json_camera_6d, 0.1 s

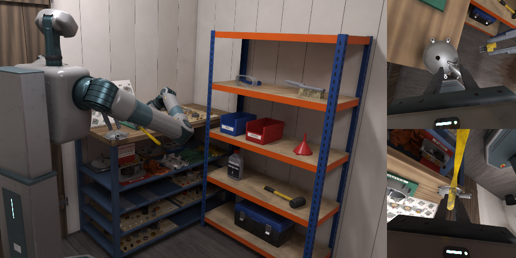R -323 -33 1898, -71 60 38, -29 26 -92, 21. L -458 -10 1902, 28 91 32, 90 -13 -41, 50. Base. Camera 1470, 4 -96 -28
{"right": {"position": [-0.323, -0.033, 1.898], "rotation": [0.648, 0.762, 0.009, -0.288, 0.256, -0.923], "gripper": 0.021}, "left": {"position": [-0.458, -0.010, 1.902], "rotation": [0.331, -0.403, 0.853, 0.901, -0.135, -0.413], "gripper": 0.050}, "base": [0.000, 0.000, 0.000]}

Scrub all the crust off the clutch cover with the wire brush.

{"right": {"position": [-0.323, -0.032, 1.898], "rotation": [0.648, 0.762, 0.009, -0.288, 0.255, -0.923], "gripper": 0.000}, "left": {"position": [-0.447, -0.005, 1.890], "rotation": [0.017, -0.314, 0.949, 0.992, -0.112, -0.055], "gripper": 0.050}, "base": [0.000, 0.000, 0.000]}
